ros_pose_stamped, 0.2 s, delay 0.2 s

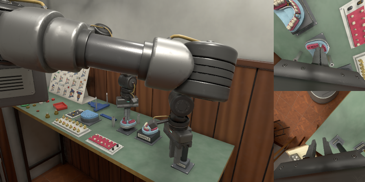R 503 -268 138, 0 1 -100, 15 99 1, 23. L 516 165 80, 0 1 -100, -97 25 0, 1. Base. Camera 115 -726 587, 43 84 -34, 89 -45 2
right_pose: {position: {x: 0.5027, y: -0.2681, z: 0.1380}, orientation: {x: 0.075, y: 0.997, z: 0.003, w: 0.000}}
right_gripper: {position: 0.0226}
left_pose: {position: {x: 0.5158, y: 0.1655, z: 0.0804}, orientation: {x: -0.611, y: 0.792, z: 0.003, w: 0.001}}
left_gripper: {position: 0.0015}
base: {forward: 0.0000, left: 0.0000, turn_left: 0.000}

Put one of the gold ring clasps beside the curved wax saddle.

right_pose: {position: {x: 0.5026, y: -0.2682, z: 0.1380}, orientation: {x: 0.075, y: 0.997, z: 0.003, w: 0.000}}
left_pose: {position: {x: 0.5163, y: 0.1656, z: 0.0771}, orientation: {x: -0.611, y: 0.792, z: 0.003, w: 0.001}}
left_gripper: {position: 0.0000}
base: {forward: 0.0000, left: 0.0000, turn_left: -0.001}
